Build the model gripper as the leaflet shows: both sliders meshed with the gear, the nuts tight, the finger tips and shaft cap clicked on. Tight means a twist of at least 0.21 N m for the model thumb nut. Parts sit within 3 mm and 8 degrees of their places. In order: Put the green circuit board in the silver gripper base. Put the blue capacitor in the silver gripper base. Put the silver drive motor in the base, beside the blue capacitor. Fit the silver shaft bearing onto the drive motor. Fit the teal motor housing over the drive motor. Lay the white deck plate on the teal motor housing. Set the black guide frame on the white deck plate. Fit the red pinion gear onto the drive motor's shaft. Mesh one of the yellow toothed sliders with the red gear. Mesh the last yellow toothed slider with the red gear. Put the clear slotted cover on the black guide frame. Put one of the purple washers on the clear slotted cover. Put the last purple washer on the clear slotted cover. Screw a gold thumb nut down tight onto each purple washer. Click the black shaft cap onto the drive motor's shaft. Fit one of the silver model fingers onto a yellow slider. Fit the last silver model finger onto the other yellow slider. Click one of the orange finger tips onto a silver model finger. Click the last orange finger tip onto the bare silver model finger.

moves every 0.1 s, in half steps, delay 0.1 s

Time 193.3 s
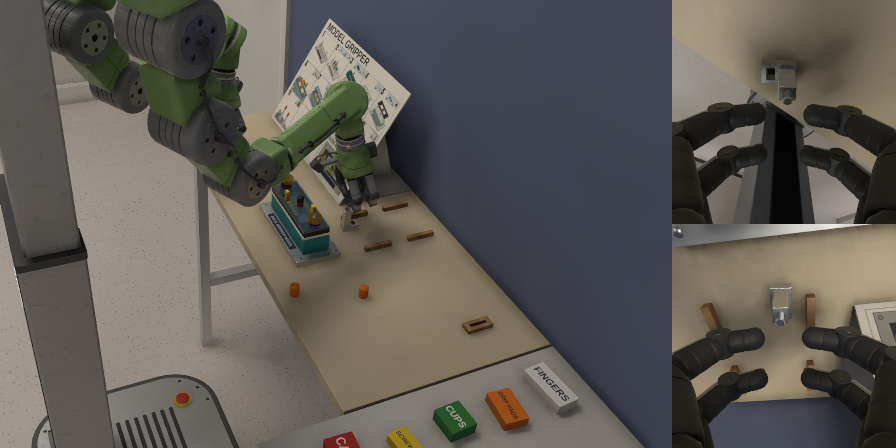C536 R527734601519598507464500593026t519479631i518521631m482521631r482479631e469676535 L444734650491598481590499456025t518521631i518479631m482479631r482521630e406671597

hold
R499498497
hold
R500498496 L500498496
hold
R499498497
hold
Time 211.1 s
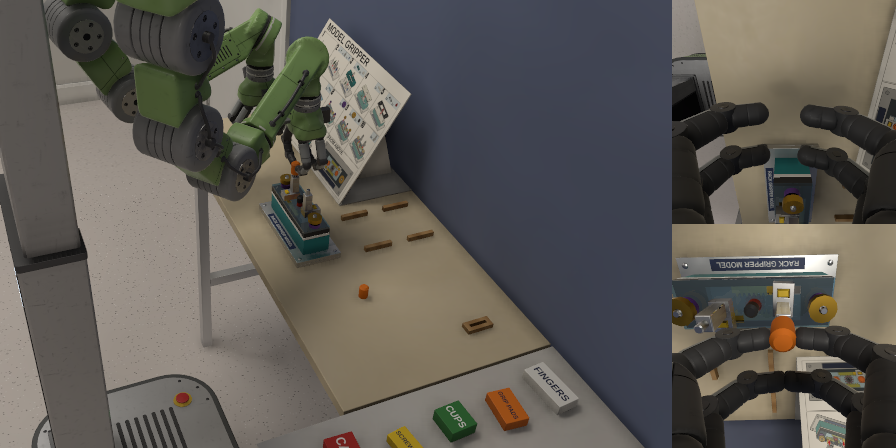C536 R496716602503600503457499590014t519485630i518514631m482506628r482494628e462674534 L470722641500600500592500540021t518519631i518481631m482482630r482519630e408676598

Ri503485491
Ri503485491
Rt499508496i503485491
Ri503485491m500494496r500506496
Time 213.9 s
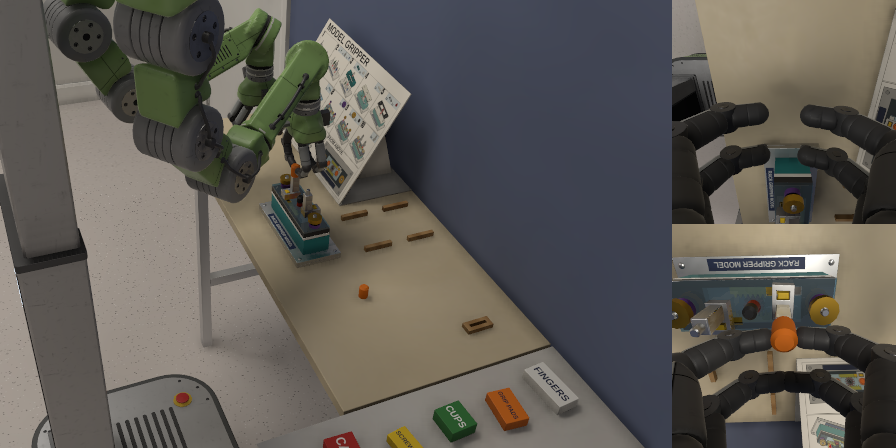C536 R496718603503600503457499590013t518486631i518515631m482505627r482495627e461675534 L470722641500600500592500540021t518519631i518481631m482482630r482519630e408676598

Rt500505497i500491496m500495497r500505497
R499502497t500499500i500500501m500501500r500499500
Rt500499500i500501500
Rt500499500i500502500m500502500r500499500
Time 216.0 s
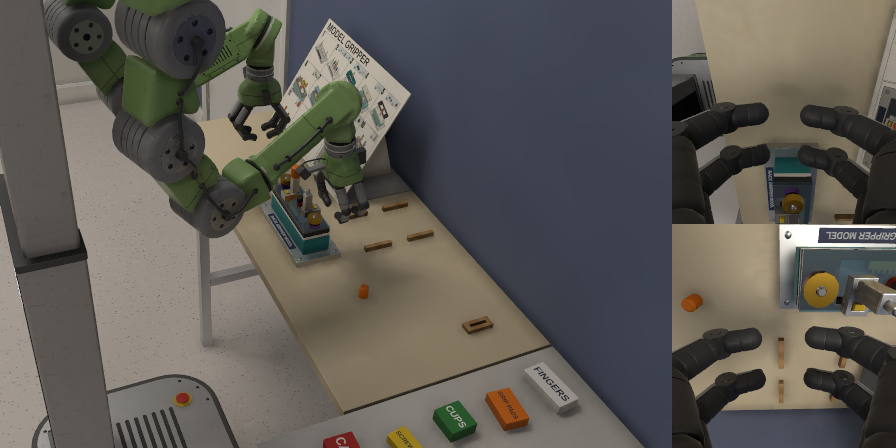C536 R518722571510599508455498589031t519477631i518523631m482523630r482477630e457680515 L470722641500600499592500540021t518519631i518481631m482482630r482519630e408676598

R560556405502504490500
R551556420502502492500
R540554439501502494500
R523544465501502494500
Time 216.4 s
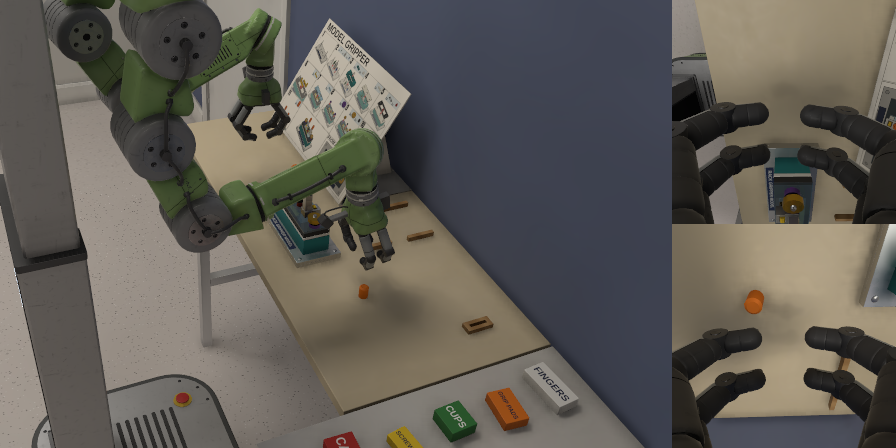C536 R531733551516598509457499590031t519477631i518523631m482523630r482477630e453682510 L470722641500600500592500540021t518519631i518481631m482482630r482519630e408676598

R510532483
R501518494
hold
hold
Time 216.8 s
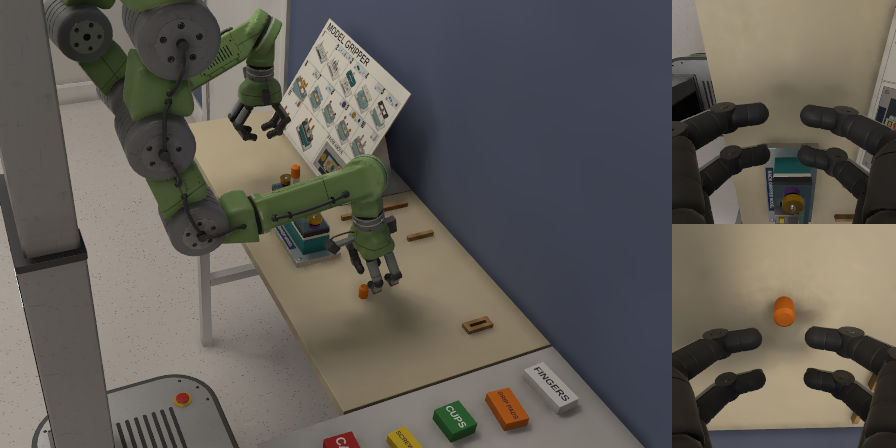C536 R534741546518598509457499590031t519477631i518523631m482523630r482477630e453683509 L470722641500600500592500540021t518519631i518481631m482482630r482519630e408676598

hold
hold
R498510499
R498520499
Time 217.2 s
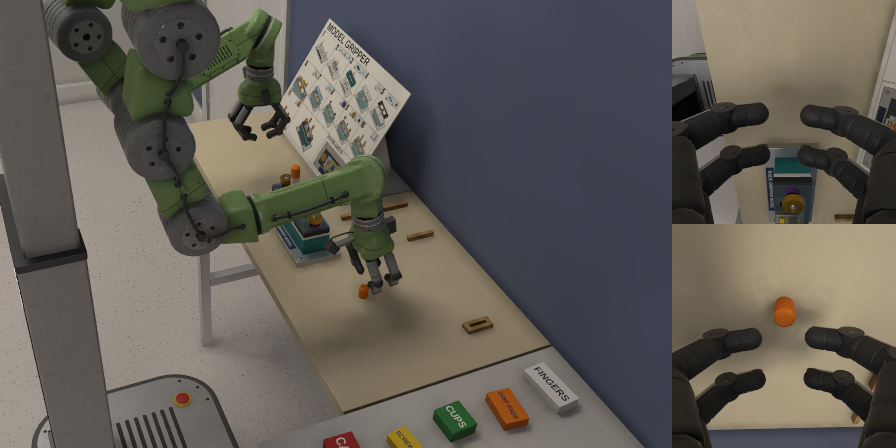C536 R534741546519598509457500590031t519477631i518523631m482523630r482477630e452683509 L470722641500600500592500540021t518519631i518481631m482482630r482519630e408676598

R498528499
R498530499
R500524500
R498516499t500504500i500497500m500497500r500503500
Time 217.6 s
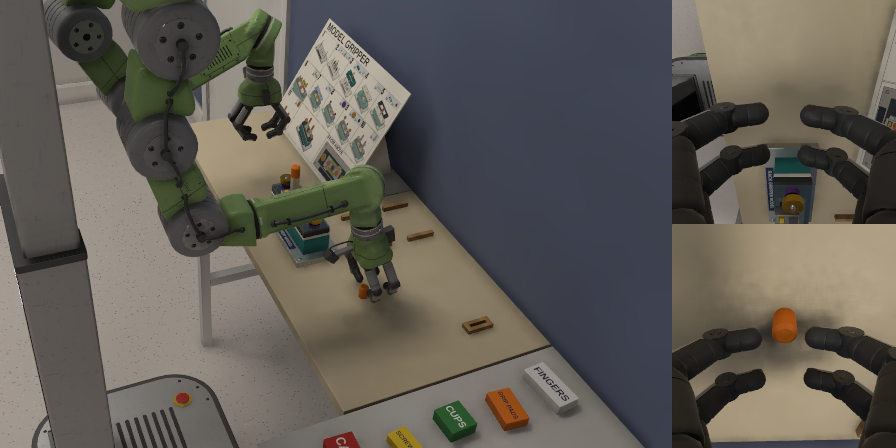C536 R534747546518598509457500590031t519477631i518523631m482523630r482477630e452683509 L470722641500600500592500540021t518519631i518481631m482482630r482519630e408676598

Rt500506500i500495500m500495500r500505500
R498502499i500495500
Rt500503500i500495500m500495500r500505500
Rt500502500i500495500m500495500r500505500
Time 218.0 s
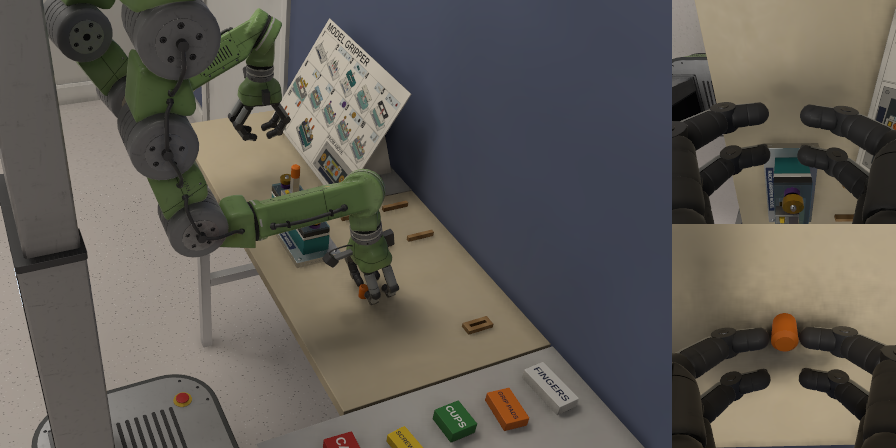C536 R534749546519598509457500590020t519483631i518518631m482519630r482481630e452683509 L470722641500600500592500540021t518519631i518481631m482482630r482519630e408676598

Rt500502500i500495500m500495500r500505500
Rt500498499i500499499m500495500r500505500
Ri500500499m500495500r500505500
Rt500502499i500496498m500499499r500501499
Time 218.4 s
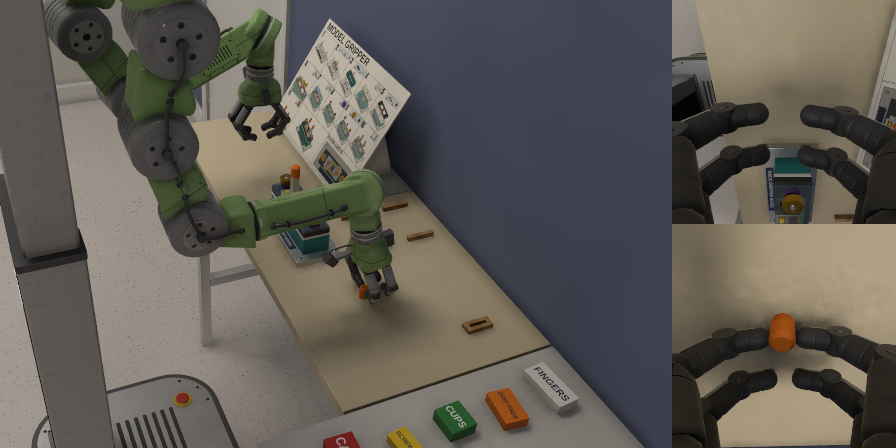C536 R534749547519598509457500590018t519482631i518516631m482513630r482487631e453683509 L470722641500600500592500540021t518519631i518481631m482482630r482519630e408676598

Rt500505498i500492497m500497497r500504497
R498498499t500507498i500490496m500494496r500506496
R496484503t500506497
R491466509t500507497i500491496r500504498
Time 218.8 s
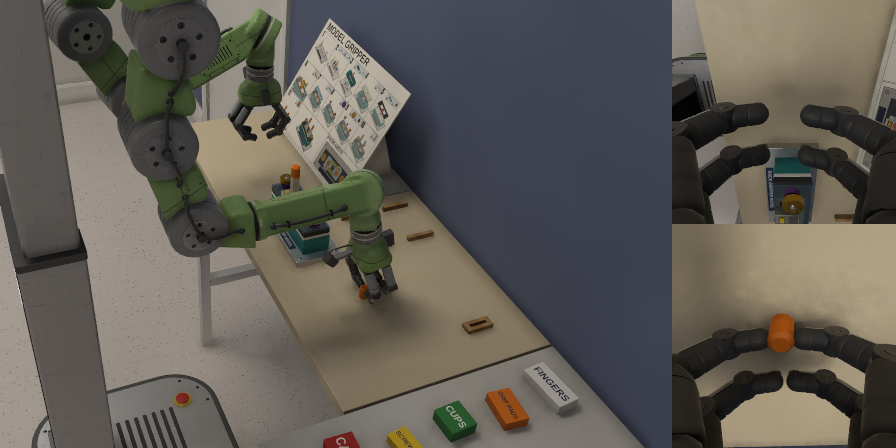C536 R534748547519598509457500590014t519484630i518513630m482508627r482492627e452683509 L470722641500600500592500540021t518519631i518481631m482482630r482519630e408676598

R474446532
R457432555r500502500
R445422569
R439420577
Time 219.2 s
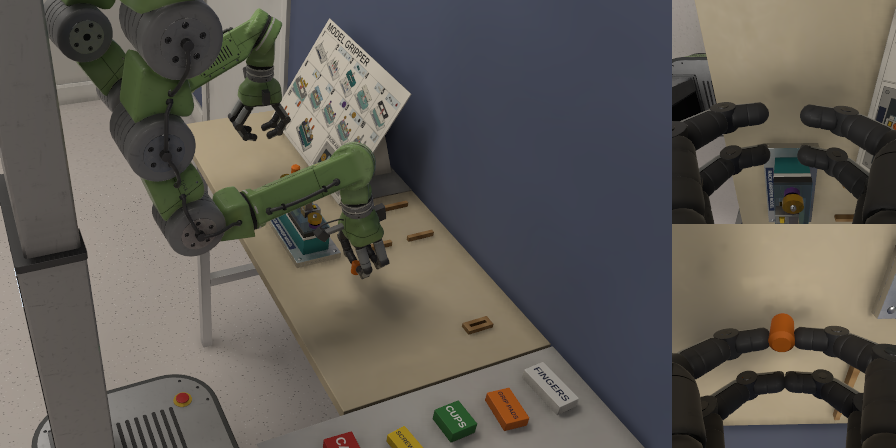C536 R528736555519598509457500591014t519484630i518514630m482507627r482494627e451683509 L470722641500600500592500540021t518519631i518481631m482482630r482519630e408676598

R437420583
R437420581
R439422582
R440426580
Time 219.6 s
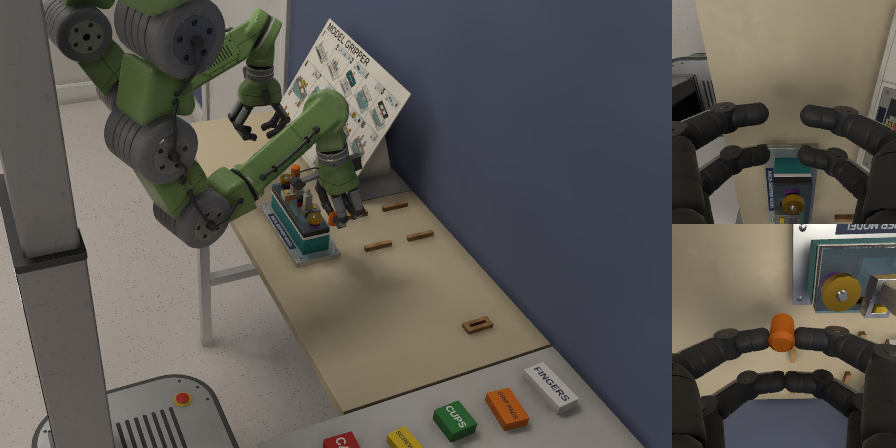C536 R516720571520598509458500591014t519484630i518514630m482507627r482494628e452681511 L470722641500600500592500540021t518519631i518481631m482482630r482519630e408676598

R444440571499498502500
R451460561
R468488540
R483508518
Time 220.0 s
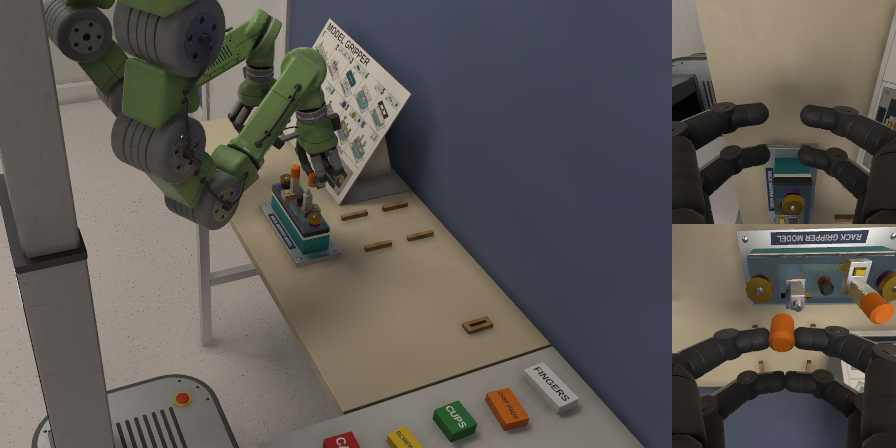C536 R505709586519598509457501590014t519484630i518514630m482507627r482494628e456678519 L470722641500600500592500540021t518519631i518481631m482482630r482519630e408676598

R493510506
hold
R499500497
hold
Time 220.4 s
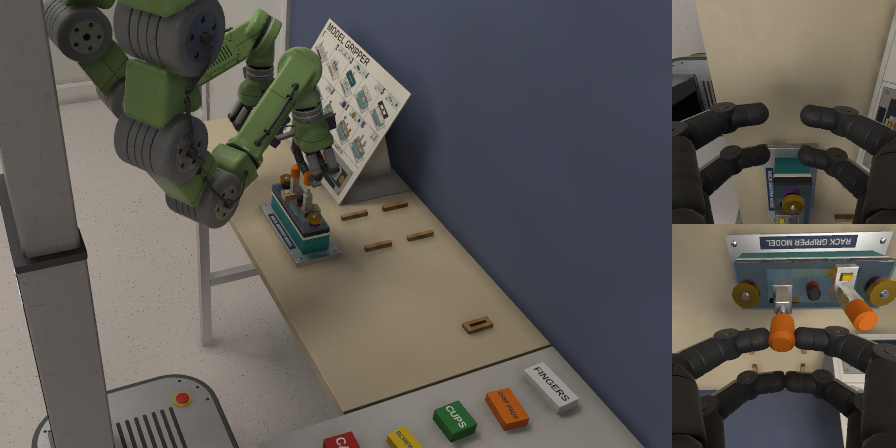C536 R504711587519598509457500590014t519484630i518514630m482507627r482494628e456678520 L470722641500600500592500540021t518519631i518481631m482482630r482519630e408676598

hold
R500506500499500497500
R500512500
R498514499498500499500
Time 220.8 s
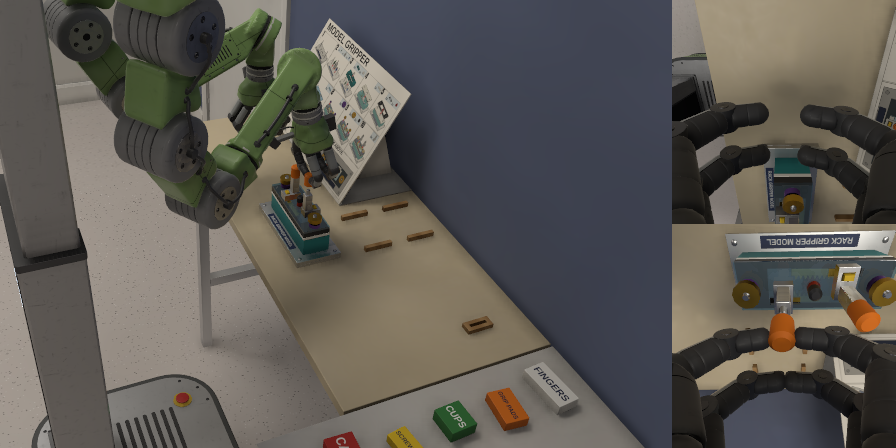C536 R504712587520598508457501590014t519484630i518514631m482507627r482494628e455678520 L470722641500600500592500540021t518519631i518481631m482482630r482519630e408676598

R499510497498500499500
R498506499
R498504499
R498504499
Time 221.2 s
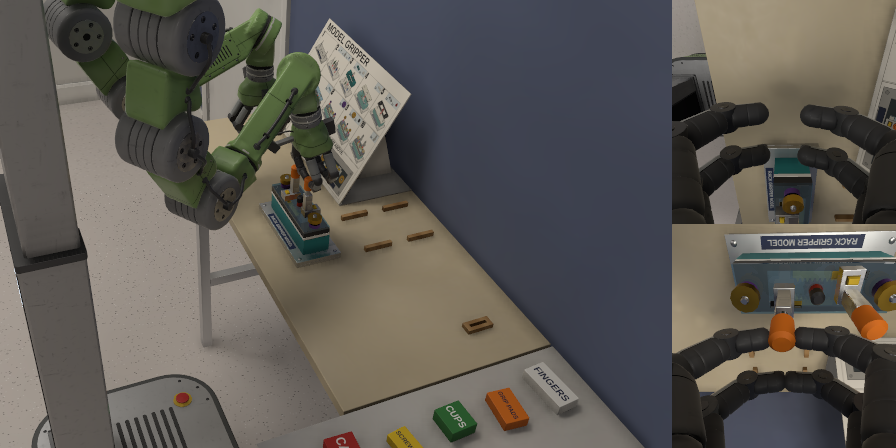C536 R504714587520598507457502590014t519484630i518514631m482507627r482494628e455679520 L470722641500600500592500540021t518519631i518481631m482482630r482519630e408676598

R499506497
R499506497
R501504498
R500502500
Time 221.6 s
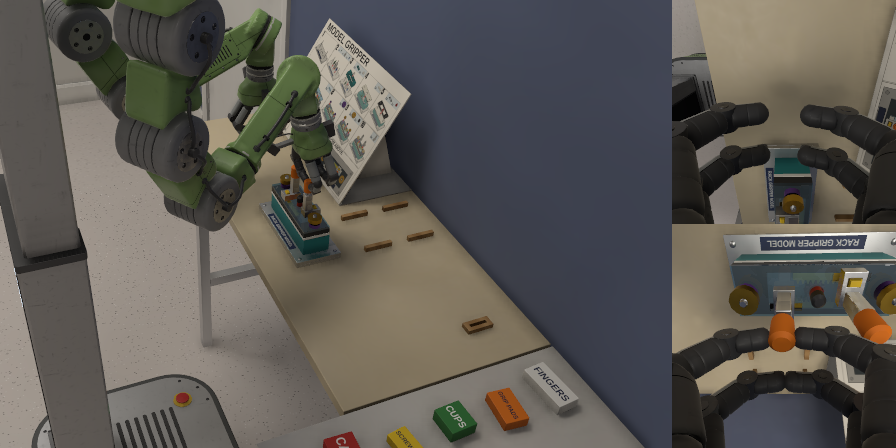C536 R504715587520598507457502590014t519484630i518514631m482507627r482494628e455679519 L470722641500600500592500540021t518519631i518481631m482482630r482519630e408676598

hold
hold
hold
R499504497
R499508497t500510494i500484491m500492496r500507495
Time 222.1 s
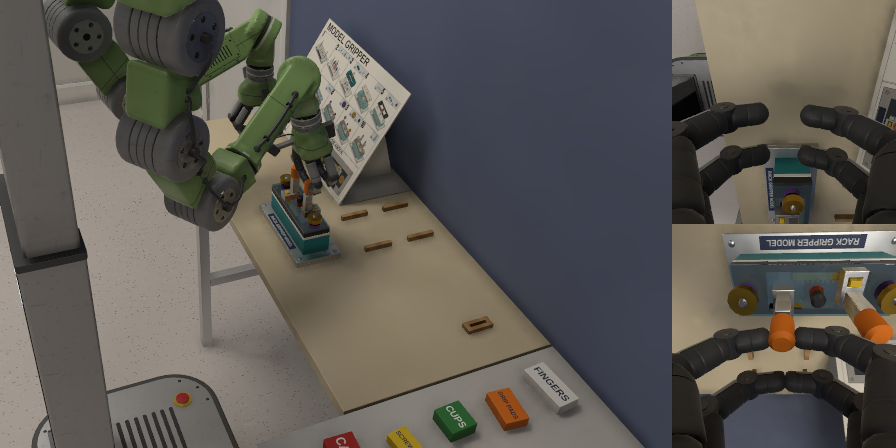C536 R504716587520598507457502590014t519484630i518514631m482507627r482494628e455679520 L470722641500600500592500540021t518519631i518481631m482482630r482519630e408676598

Rt500515491i500477485m500485491r500514490
Rt500517490i500475483m500484489r500516489
R498502499t500518489i500473482m500483489r500518488
R496504498
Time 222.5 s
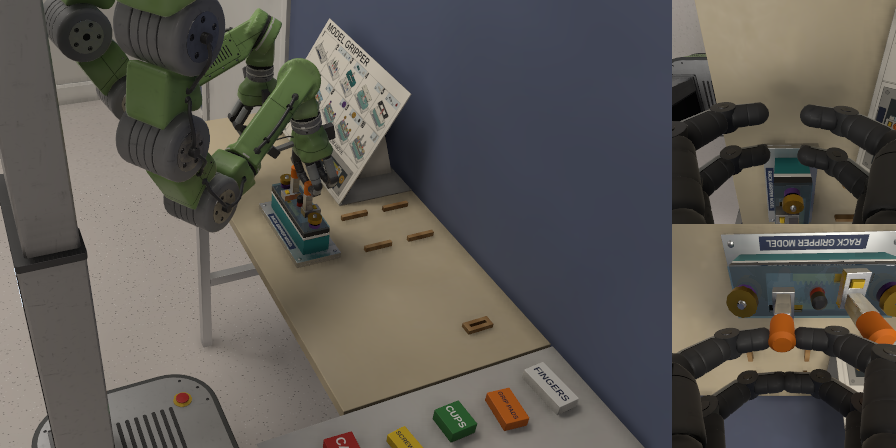C536 R504717587520598507457502590013t519485630i518514631m482505627r482494627e455679519 L470722641500600500592500540021t518519631i518481631m482482630r482519630e408676598

R497506496
R499510497
R499512497
R499516497
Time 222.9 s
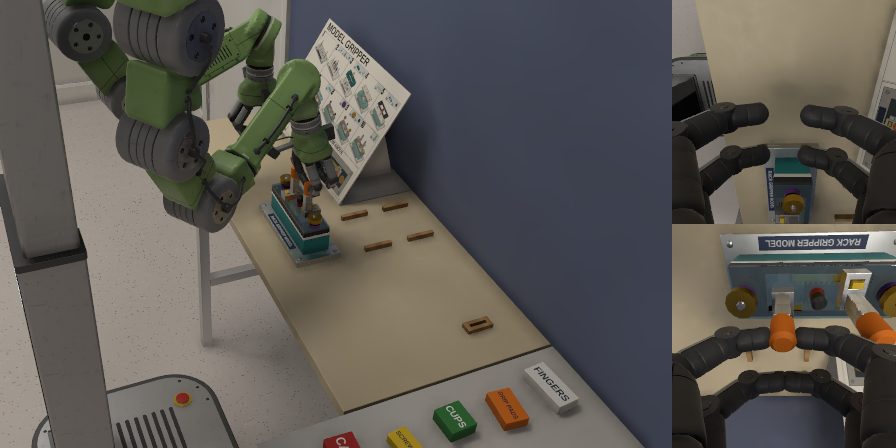C536 R504717588520598508457502590013t519485630i518514631m482506627r482495628e455679519 L470722641500600500592500540021t518519631i518481631m482482630r482519630e408676598

R497518496
R497520496
Rt499517491m500483488
R497516496
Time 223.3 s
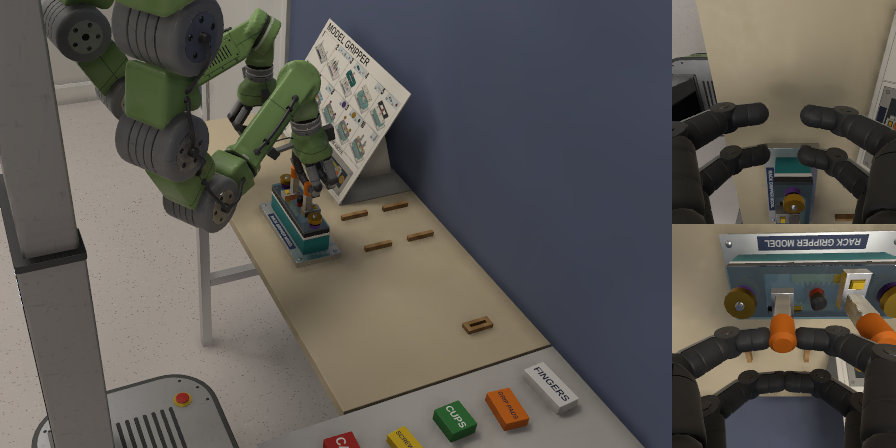C536 R504718588520598508457502590014t519485629i518514630m482506627r482495628e455679519 L470722641500600500592500540021t518519631i518481631m482482630r482519630e408676598

R497506496
R497496496
R499494497
R499494497
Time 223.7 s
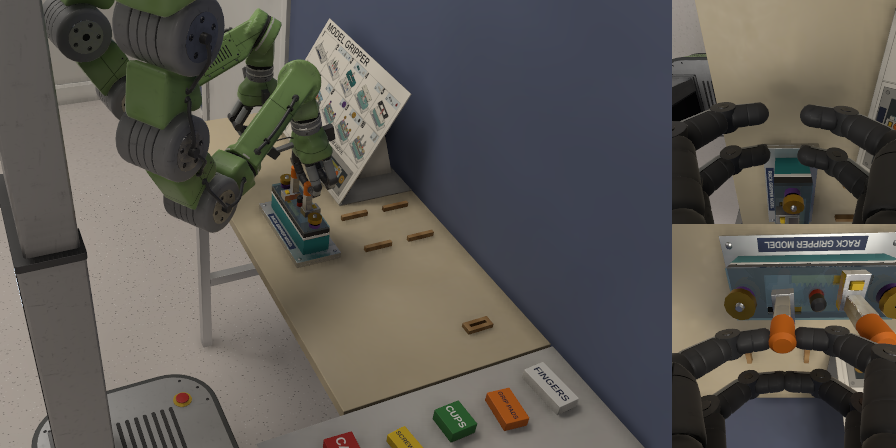C536 R504718588519598507457502590013t518485630i518514631m482506627r482495628e455679519 L470722641500600500592500540021t518519631i518481631m482482630r482519630e408676598

R499494497
Rt500518489
hold
hold
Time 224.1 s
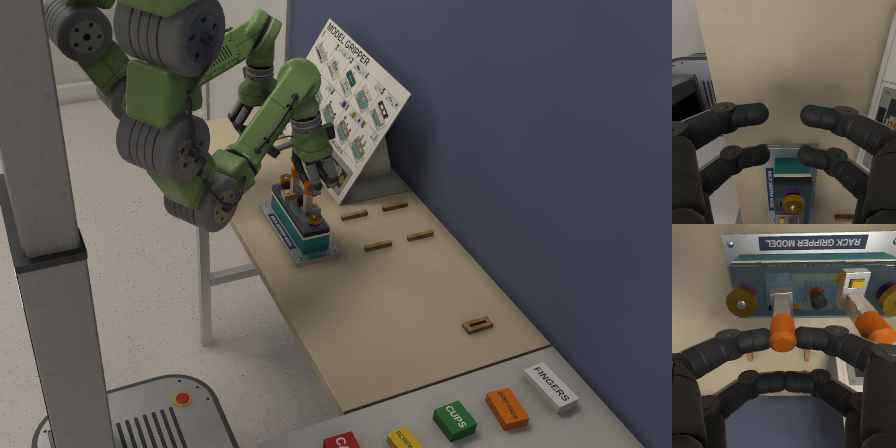C536 R504717587520598507457502590013t518486630i518514631m482506627r482495628e455679519 L470722641500600500592500540021t518519631i518481631m482482630r482519630e408676598

R499500497504500500500
R499500497508500502500t500513492i500478486m500486491r500514491
Rt500505497i500491496m500495497r500505497
R498500499t500499500i500500501m500500501r500500501
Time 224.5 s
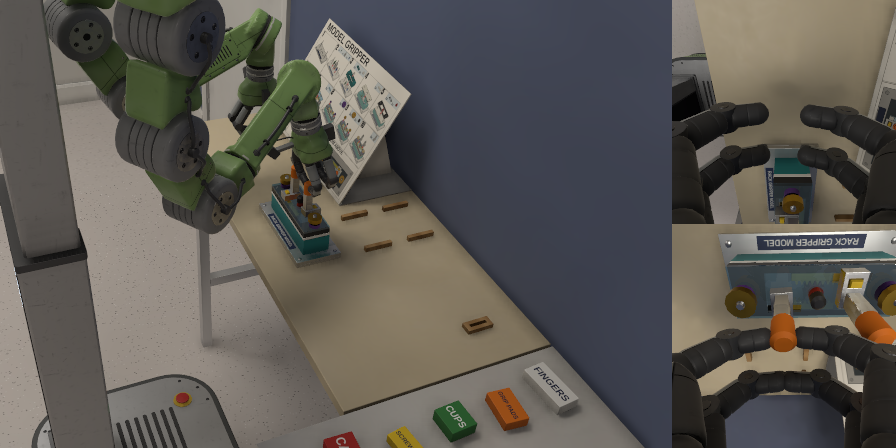C536 R504717587520598510457499590013t519486630i518514631m482506627r482495628e454680518 L470722641500600499592500540021t518519631i518481631m482482630r482519630e408676598

R498502499502500501500t500499500i500501500m500501500r500499500
Rt500499500i500501500m500502500r500498500
Rt500498499i500502499m500502499r500498499
Rt500495500i500505499m500507500r500493500
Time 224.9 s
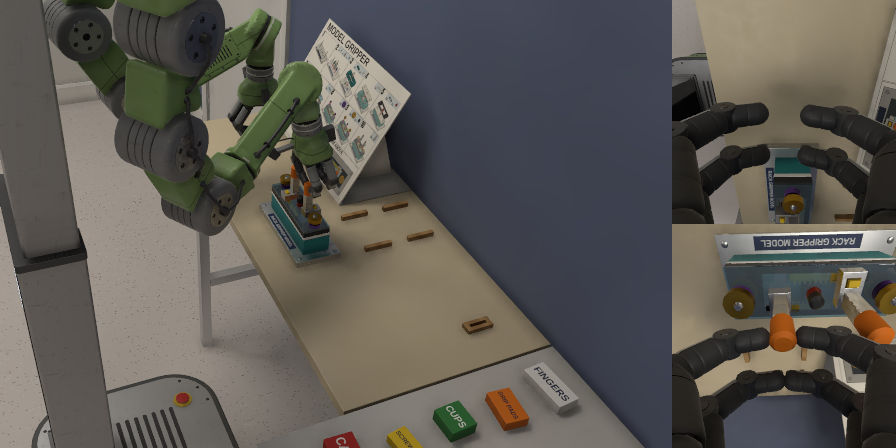C536 R504717588519598511457498590017t519483631i518516632m482507628r482493629e454680518 L470722641500600500592500540021t518519631i518481631m482482630r482519630e408676598

Rt500492500i500508499m500512502r500488502
Rt500495500i500505499m500511502r500489502
Rt500499500i500502499m500508502r500492501
R497496496t500502500i500499500r500496501
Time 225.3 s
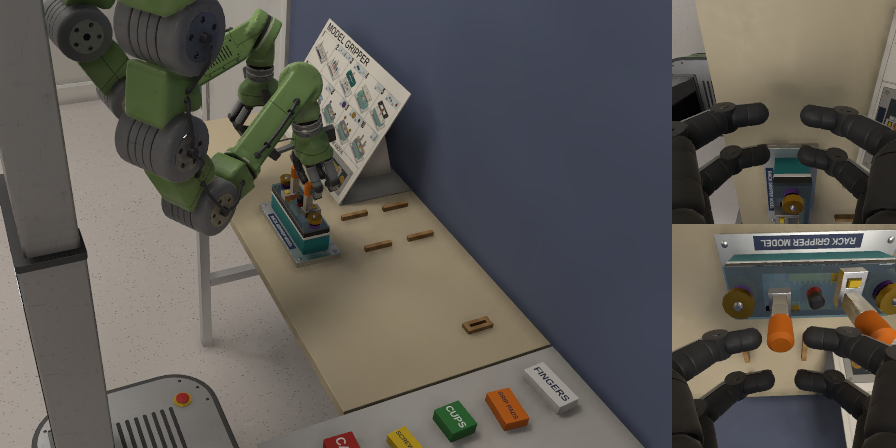C536 R504717588519598511457498590030t519476630i518522631m482517629r482483630e454680518 L470722641500600500592500540021t518519631i518481631m482482630r482519630e408676598

R499482497i500499500
R501464494
R515454467498500504500
R533458434495500506500
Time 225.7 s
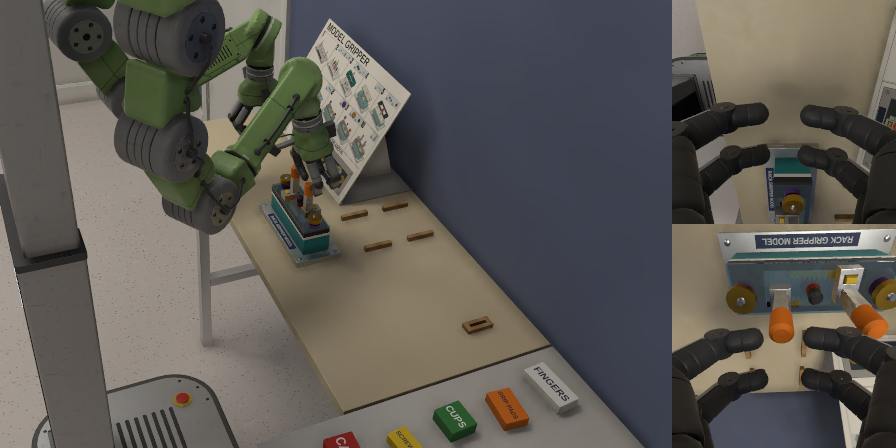C536 R504714587519597512457498590028t519478630i518522631m482521630r482479630e455679518 L470722641500600500592500540021t518519631i518481631m482482630r482519630e408676598

R551484407493500510500
R558514390492500512500
R561532385492500512500
R561536385492500512500
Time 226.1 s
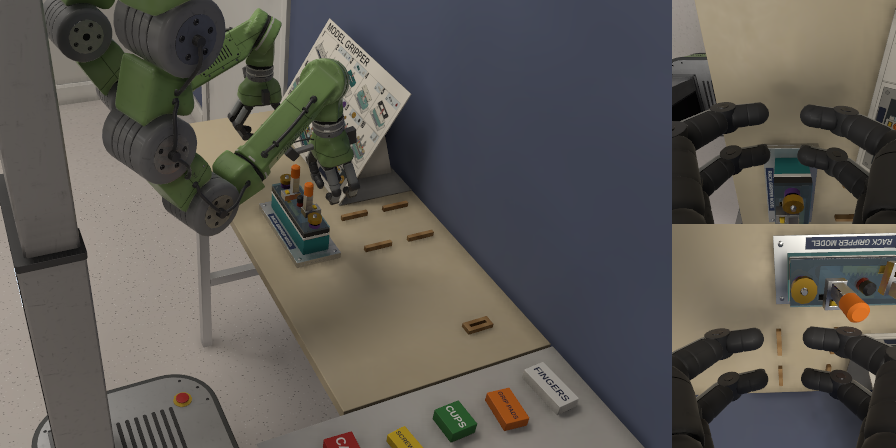C536 R513710570513599508457498590028t519478630i518522631m482521630r482479631e455677514 L470722641500600499592500540021t518519631i518481631m482482630r482519630e408676598

R561536385490502511500
R559534389490502511500
R551530402491500509500
R541526418493500506500
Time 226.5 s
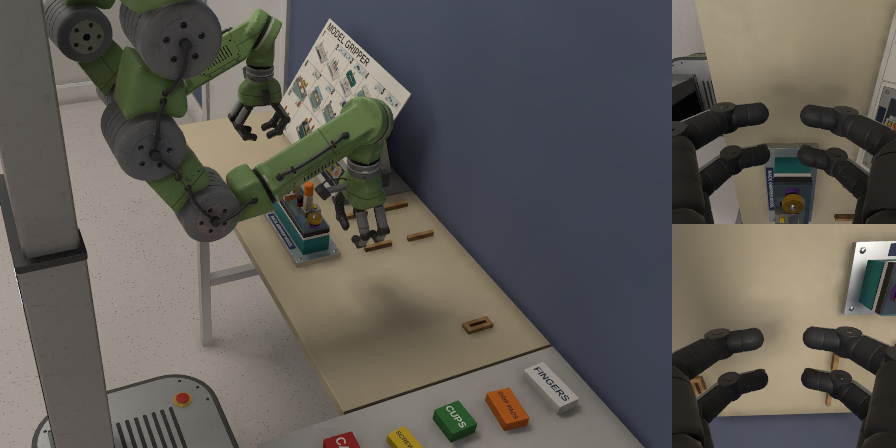C536 R526717546504600503457498590028t519478630i518522631m482521630r482479631e458677512 L470722641500600500592500540021t518519631i518481631m482482630r482519630e408676598

R528518440496500503500
R518510462497500501500
hold
R501500494
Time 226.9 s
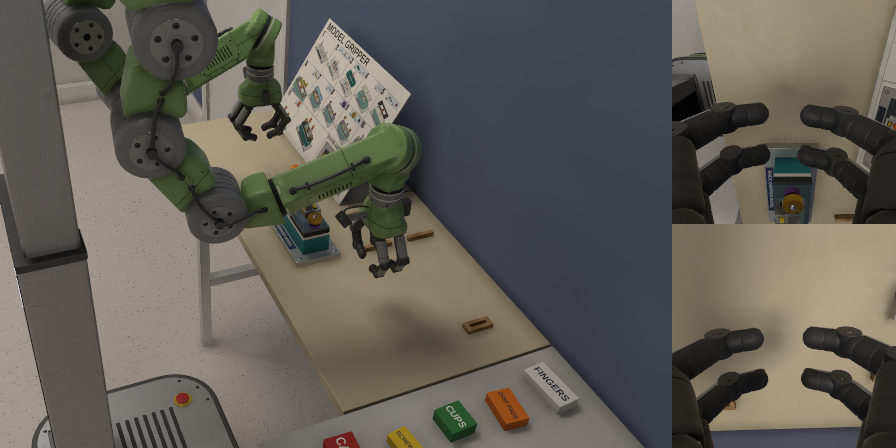C536 R533722533500600501457499590028t519478630i518522631m482521630r482479631e461677511 L470722641500600500592500540021t518519631i518481631m482482630r482519630e408676598

hold
hold
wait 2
R497500501
R499500502
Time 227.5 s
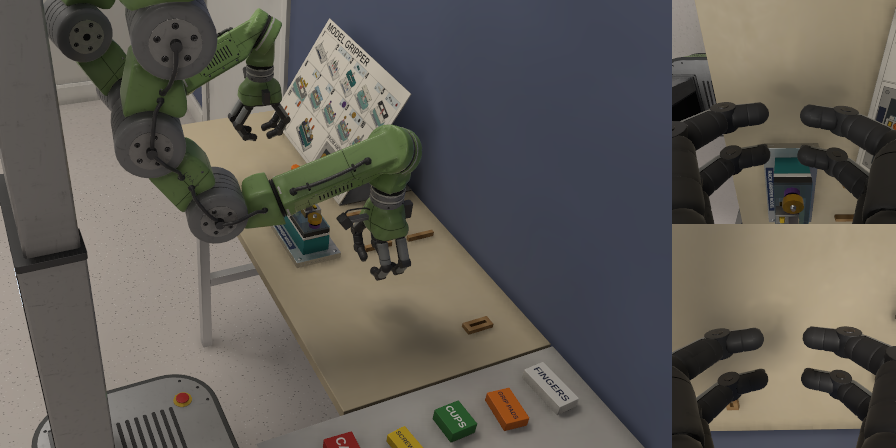C536 R533722533500600500457500590028t519478630i518522631m482521630r482479631e461677511 L470722641500600500592500540021t518519631i518481631m482482630r482519630e408676598

hold
hold
hold
hold
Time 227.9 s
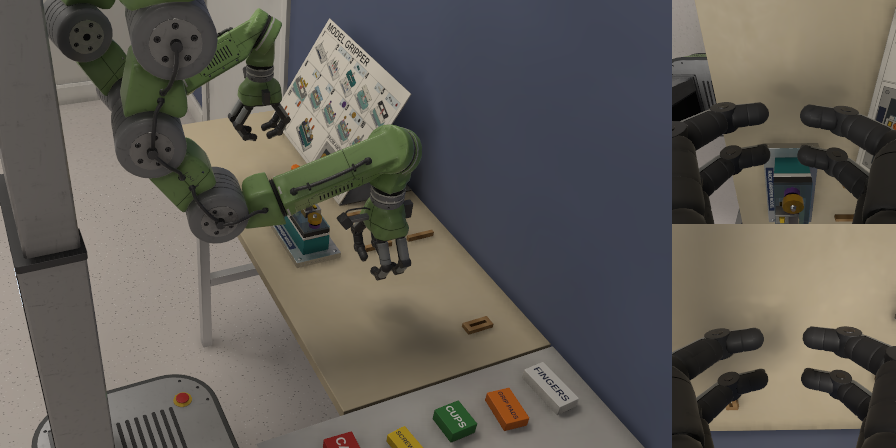C536 R533722533500600500457500590028t519478630i518522631m482521630r482479631e461677511 L470722641500600500592500540021t518519631i518481631m482482630r482519630e408676598

hold
hold
hold
hold
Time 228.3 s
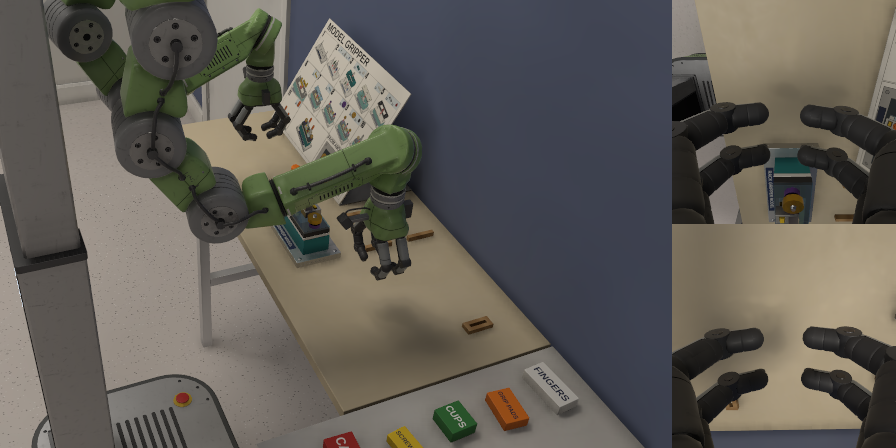C536 R533722533500600500457500590028t519478630i518522631m482521630r482479631e461677511 L470722641500600500592500540021t518519631i518481631m482482630r482519630e408676598

hold
hold
hold
hold
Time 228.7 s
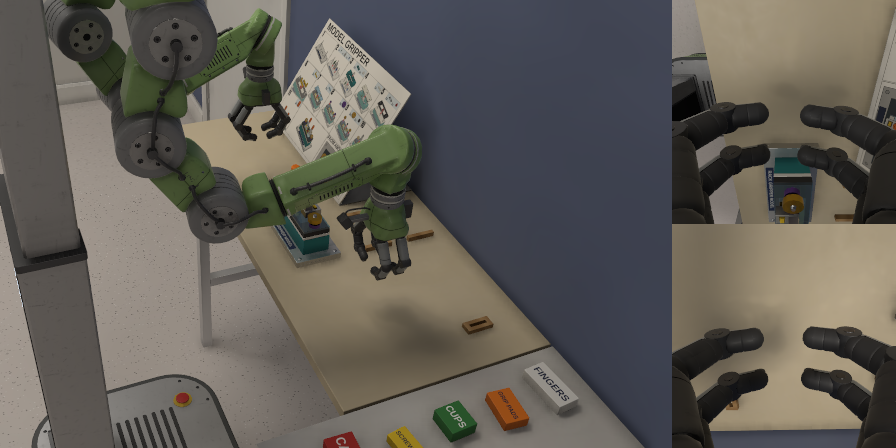C536 R533722533500600500457500590028t519478630i518522631m482521630r482479631e461677511 L470722641500600500592500540021t518519631i518481631m482482630r482519630e408676598

done
